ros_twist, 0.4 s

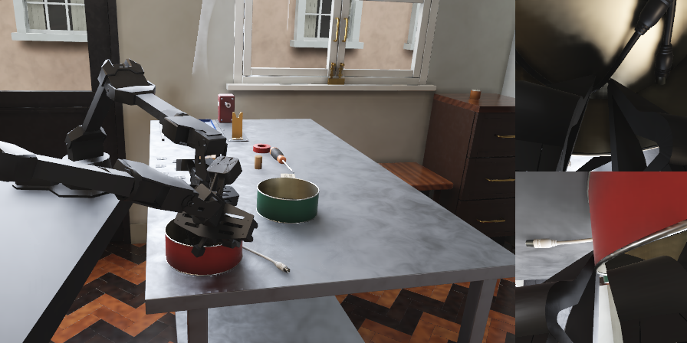R 487 19 51, 42 59 -69, -85 52 -8, 4. L 398 93 21, -18 7 -98, -88 -45 13, 13. Camera 490 -732 447, 4 95 -32, 100 -3 4

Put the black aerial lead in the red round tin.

right_twist: {linear: {x: 0.000, y: 0.000, z: 0.000}, angular: {x: 0.00, y: 0.00, z: 0.00}}
right_gripper: {position: 0.000}
left_twist: {linear: {x: -0.009, y: -0.010, z: 0.006}, angular: {x: -0.07, y: 0.14, z: 0.10}}
left_gripper: {position: 0.013}
